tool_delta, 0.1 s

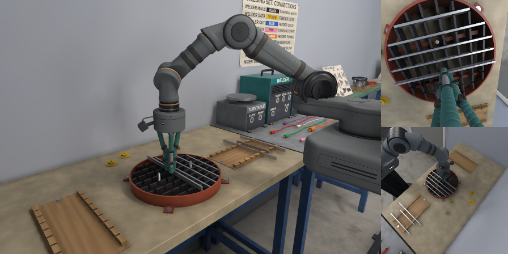R -69 382 773, -1 100 1, 95 1 -32, 10. Base. Camera 440, 0 30 95, 100 1 0

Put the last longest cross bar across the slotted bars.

R499501502500500500490 B500500500
